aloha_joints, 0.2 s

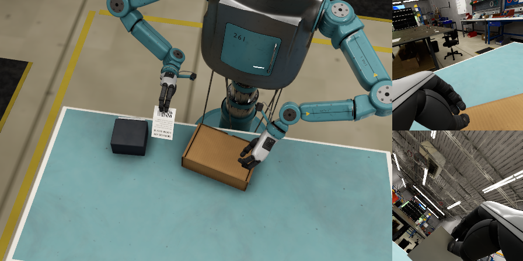R joints 31 64 -85 129 106 69 -65, 416 -204 176, 85 16 -50, 49 9 87, 0, tips 15 42 123, 21 53 125, 4 52 125. L joints 83 49 -105 119 25 -49 117, 476 106 141, 7 -50 -87, -99 -14 0, 8, tips 16 -36 123, 20 -58 124, 4 -60 125. Torso joints 374. Base. Camera 1164 132 1365, -51 -15 -85, -36 93 5
[1.444, 0.848, -1.840, 2.085, 0.430, -0.862, 2.038, 0.08, 0.016, -0.036, 0.123, 0.020, -0.058, 0.124, 0.004, -0.060, 0.125, 0.537, 1.115, -1.487, 2.246, 1.851, 1.200, -1.129, 0.00, 0.015, 0.042, 0.123, 0.021, 0.053, 0.125, 0.004, 0.052, 0.125, 0.374, 0.000, 0.000, 0.000]

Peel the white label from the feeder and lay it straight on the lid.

[1.444, 0.848, -1.840, 2.083, 0.428, -0.861, 2.038, 0.11, 0.015, -0.035, 0.123, 0.021, -0.059, 0.125, 0.004, -0.060, 0.126, 0.514, 0.887, -1.471, 2.225, 1.911, 1.295, -1.355, 0.00, 0.016, 0.051, 0.120, 0.020, 0.047, 0.122, 0.004, 0.048, 0.124, 0.374, 0.000, 0.000, 0.000]
